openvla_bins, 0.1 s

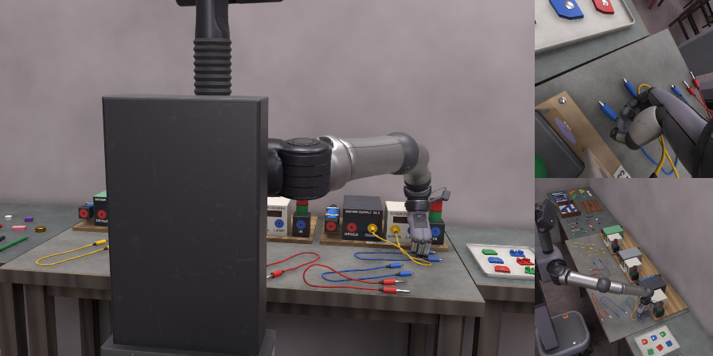R 401 200 1450, 0 83 56, -2 56 -83, 2, tips 14 28 91, 16 48 90, 5 36 62, -9 34 55. Base. Camera 469, 1 -98 -19

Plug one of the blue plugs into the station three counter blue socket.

128 129 129 128 128 128 0 128 129 128 128 126 128 128 128 128 128 128 128 128 128 128
